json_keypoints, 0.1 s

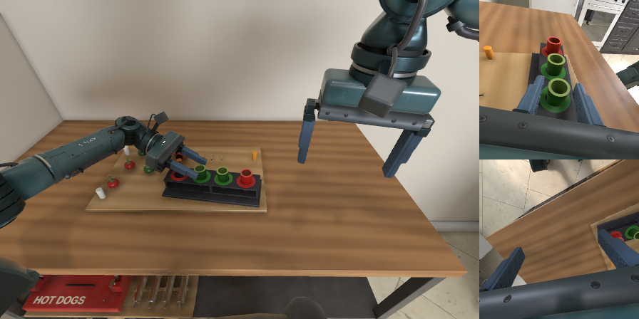R 387 -66 273, 0 0 -100, 0 100 0, 110. L 502 239 86, -5 -92 -38, -100 6 -2, 44. Base. Camera 111 22 481, 74 19 -65, 25 -97 0
{"right": {"points": [386.7, -66.0, 393.2, 386.7, -131.0, 273.2, 386.7, -1.0, 273.3]}, "left": {"points": [507.9, 349.5, 131.9, 470.4, 240.6, 85.4, 534.4, 237.0, 86.5]}, "base": [0.0, 0.0, 0.000]}

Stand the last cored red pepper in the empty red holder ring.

{"right": {"points": [386.6, -66.3, 393.3, 386.6, -131.2, 273.2, 386.6, -1.2, 273.3]}, "left": {"points": [514.6, 343.9, 164.7, 472.3, 243.1, 105.8, 535.4, 233.7, 111.2]}, "base": [0.0, 0.1, 0.000]}
